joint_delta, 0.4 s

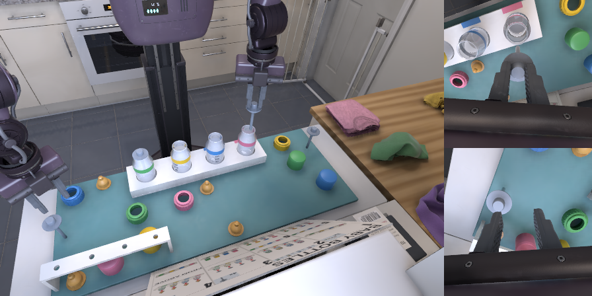R joints 114 57 -130 94 -69 12 94, 492 -361 155, 0 1 -100, -50 86 1, 38. L joints 124 38 -118 119 -72 19 145, 416 148 246, 1 0 -100, 39 92 0, 18. Torso joints 773. Base. Camera 905 -138 670, -63 26 -73, 35 94 3

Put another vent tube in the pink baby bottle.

R455499515435512496448500 L502517496537504491519482 B500500500
